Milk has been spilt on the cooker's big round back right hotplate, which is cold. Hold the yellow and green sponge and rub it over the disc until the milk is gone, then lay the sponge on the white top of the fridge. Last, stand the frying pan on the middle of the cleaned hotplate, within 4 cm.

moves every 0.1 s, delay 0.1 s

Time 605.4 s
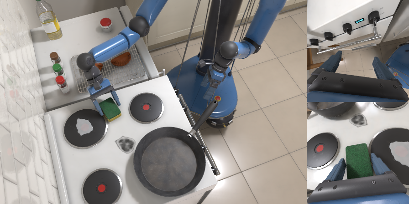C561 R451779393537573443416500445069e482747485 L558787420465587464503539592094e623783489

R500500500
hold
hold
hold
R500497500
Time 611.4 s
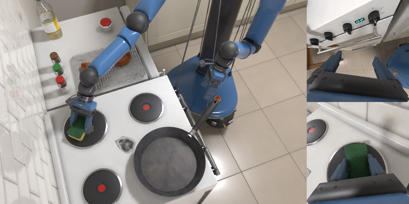C561 R416777372474573437408500538057e480727472 L558787420465587464503539592094e623783489

R488502520 L500500500
R495503511
hold
hold
hold
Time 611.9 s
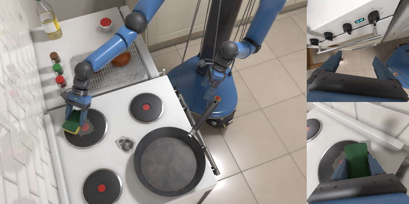C561 R413777377474573437408500539057e479732476 L558787420465587464503539592094e623783489

R500496506
R500489511
R501481522500502500500
R502475533500504500500
R502478544500506500500 L500499501
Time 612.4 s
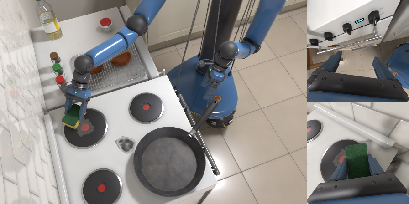C561 R413772384473573438409500540057e480739480 L558787420465587464503539592094e623783489

R500482550500507500500
R499487554500507500500
R498491554500508500500 L500500500
R498494555500508500500
R497496555500508500500
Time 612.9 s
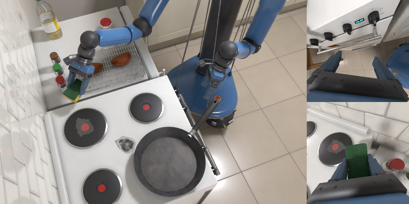C561 R413764412464573442415500552057e485756494 L558787420465587464503539592094e623783489

R496497556501508500500
R495498556501508500500
R494500556500508500500
R493502556500508500500
R492503555500508500500
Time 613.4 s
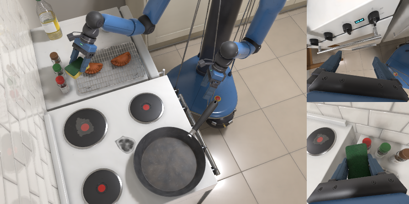C561 R411763442456573448424500564057e489767509 L558787420465587464503539592094e623783489

R491503555500508500500
R491505555500508500500
R490507554501508499500
R488509553501508499500
R487510552500508500500
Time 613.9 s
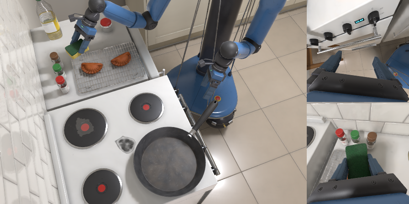C561 R405767475448573456435500576057e493774524 L558787420465587464503539592094e623783489

R486513551500508500500
R485516550500508500500
R484522547500508500500
R483527543501508500500
R483533534501506501500
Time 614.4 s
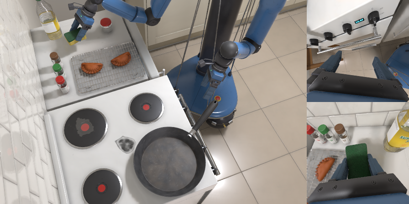C561 R397776499443573463446501584057e496776532 L558787420465587464503539592094e623783489

R485537525500504501500
R490535515500503500500
R494528507
R498518502
R500508500
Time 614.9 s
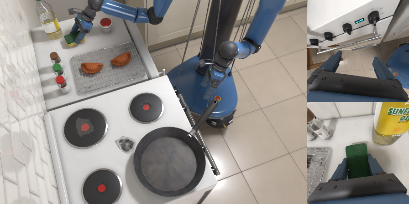C561 R391794509441573466451500587057e501778536 L558787420465587464503539592094e623783489

R500503499
hold
hold
R500500500500500500529
hold
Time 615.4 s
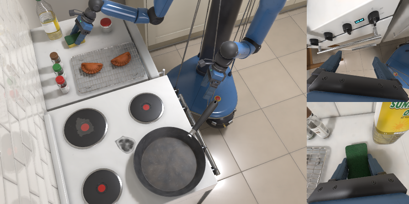C561 R391794509441573466451500587057e501778536 L558787420465587464503539592094e623783489

hold
hold
hold
hold
hold
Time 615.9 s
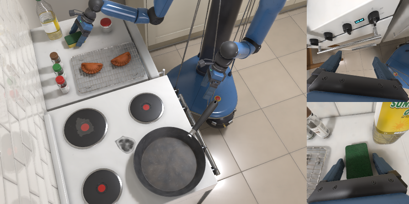C561 R391795509441573466451500587086e501778536 L558787420465587464503539592094e623783489

hold
hold
R502495501
R504489502
R507480502501498500500
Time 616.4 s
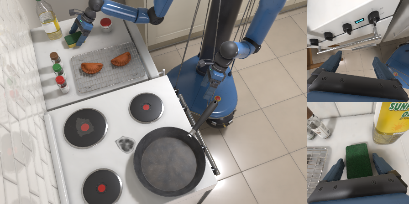C561 R392793509440573466451500587086e501778536 L558787420465587464503539592094e623783489

R510472500502496500500
R514467494504493501500
R517466486505489502500
R520470477506485503500
R524475470507484503500
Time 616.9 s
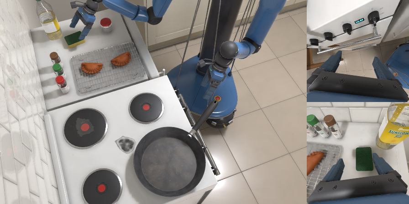C561 R400776504444574462437492577086e499777535 L558787420465587464503539592094e623783489

R526479465508484503500
R527483464507483503500
R528486463507483503500
R528488463507484504500
R529490463506484504500
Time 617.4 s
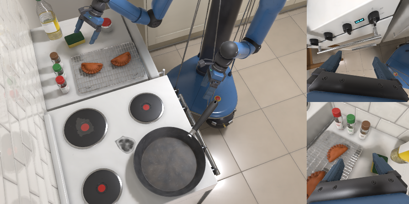C561 R415767484451576457418477552086e499777528 L558787420465587464503539592094e623783489

R529491462506483504496
R529492463506483504500
R530493463506483504490
R530493463506483504500
R530494463506483504493
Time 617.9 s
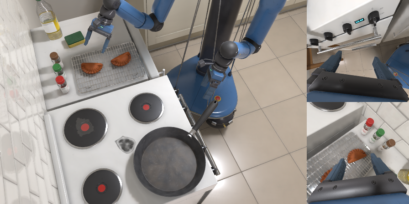C561 R430763465459578453409466524076e500776522 L558787420465587464503539592094e623783489

R530495463505483504500
R531495464505483504493
R530495464505484505500
R531496464505484505494
R532496465505483505500
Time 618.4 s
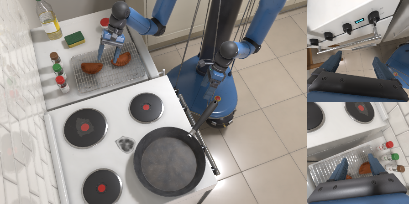C561 R447760445467580450410457491057e502774512 L558787420465587464503539592094e623783489

R531496465505483505493
R531497465504483505500
R532497465504483505494
R532497465504483505500
R532498465504483505497
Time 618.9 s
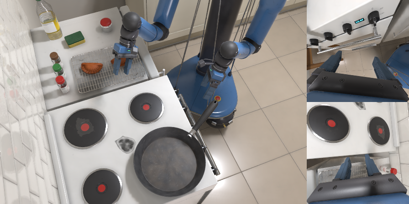C561 R464759426476582448423451459043e506771502 L558787420465587464503539592094e623783489

R532498466504483506500
R533498466503483506500
R533499467503483505500
R533499467503483505500
R533499467503483506500
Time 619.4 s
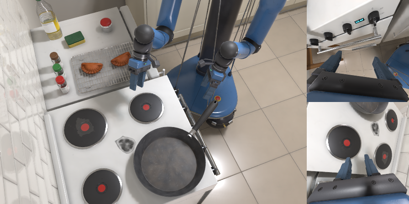C561 R482758407484584447446448434040e511767491 L558787420465587464503539592094e623783489

R533499467503483506500
R533499467502483505500
R534500468502483505500
R534501468502483505500
R535502467502484505500
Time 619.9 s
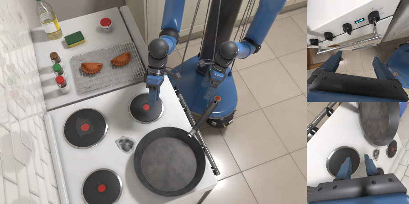C561 R500758388492585448476448418040e517760480 L558787420465587464503539592094e623783489

R534504466501488504500
R532505468500492503500
R523505476500496502500
R514505485
R506503493
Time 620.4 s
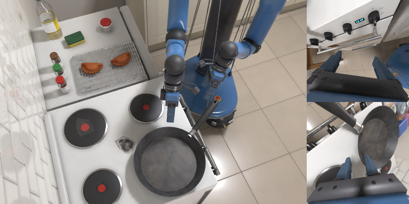C561 R516761372495586449493449414040e525752471 L558787420465587464503539592094e623783489

hold
hold
hold
hold
hold
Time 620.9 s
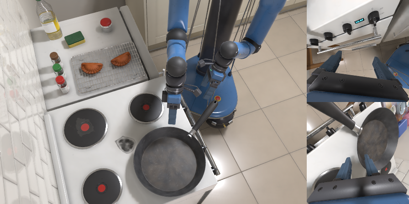C561 R517761371495586449493449415040e525751470 L558787420465587464503539592094e623783489

R500506496
R499513492500499500500
R499520488
R499524486
R499524486
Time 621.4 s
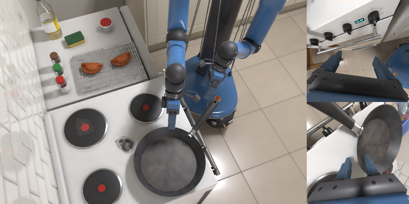C561 R517770366496586449494449414040e525751470 L558787420465587464503539592094e623783489

R499522487500500500460
R499517490
R500512493
R500506496
hold
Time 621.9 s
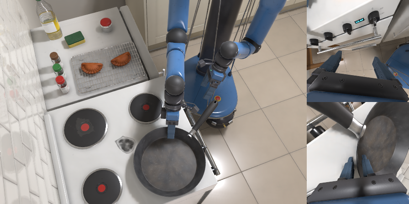C561 R516778362496586449494449414019e525749468 L558787420465587464503539592094e623783489

hold
R500500501500500500500
hold
hold
R500497501
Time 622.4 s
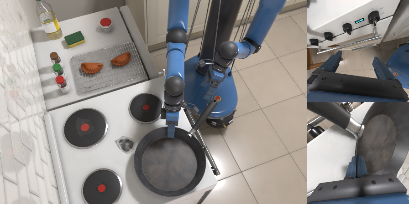C561 R516778361496586449493449414007e525748468 L558787420465587464503539592094e623783489

R500493500498500500500
R500486500497500501500
R501480499496500501500
R501480499495500500500
R500485499
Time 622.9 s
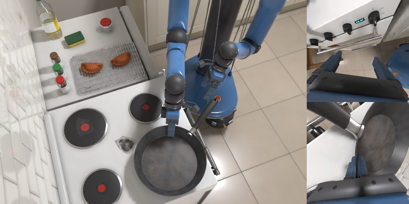C561 R516774361495586449493449414007e525748468 L558787420465587464503539592094e623783489

R500489501496500500500
R500492500495500500500
hold
R500497501496500500500
R501496501496500500500
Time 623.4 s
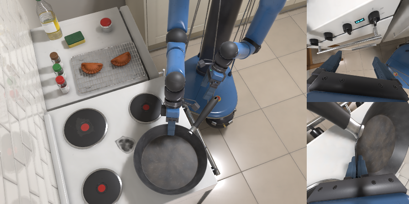C561 R516771361495585447493447416007e525748468 L558787420465587464503539592094e623783489

hold
R500496501496500500500
R495495503
R489495506496502500500
R480494510496504499500
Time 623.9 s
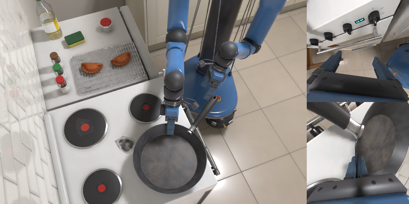C561 R515771362495584446493446416007e525749469 L558787420465587464503539592094e623783489

R472494515497504499500
R464494520497505500500
R459494522497507501500
R456495523497507500500
R456494522497507500500
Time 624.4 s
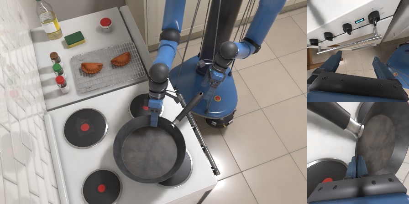C561 R494770373490584446483445418007e516755475 L558787420465587464503539592094e623783489

R456496523497507501500
R456496522497507501500
R456497522497506500500
R456498522497506500500
R456499522497507501500
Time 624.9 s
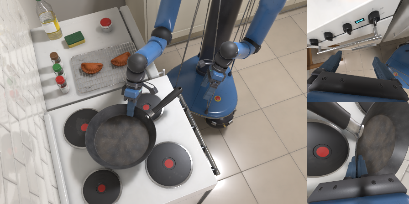C561 R472770384484584448474446420007e508757480 L558787420465587464503539592094e623783489

R456499522497507501500
R456500522497507501500
R457501521497507501500
R462502519497506501500
R469503515498504501500
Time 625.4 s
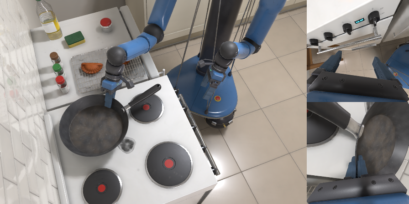C561 R446772396477584451463446424007e497758486 L558787420465587464503539592094e623783489

R479505511498503500500
R488507507498502500500
R495506504499501501500
R499505502499500501500
R501502500498500501500
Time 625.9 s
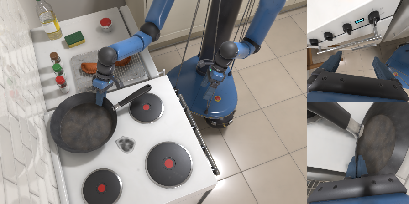C561 R439777399477586454460449424007e495758487 L558787420466587464503539592094e623783489

R502501501
R502500501
hold
R501500501499500500500
hold
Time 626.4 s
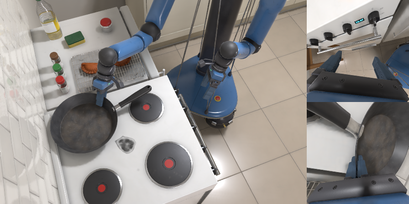C561 R439778399476585454460448425007e495758488 L558787420465587464503539592094e623783489

R501502500502500500529
hold
hold
hold
hold
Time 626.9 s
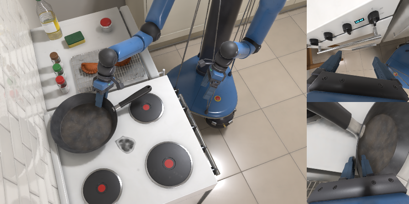C561 R439779399476586455460449424031e495757487 L558787420465587464503539592094e623783489

hold
hold
hold
hold
R501495503
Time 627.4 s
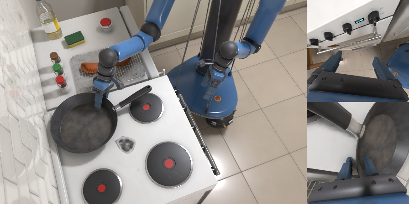C561 R439778399476586455460449424036e495758487 L558787420465587464503539592094e623783489

R503488506
R506479511
R509472517500500500512
R512470523
R514472528500500499531
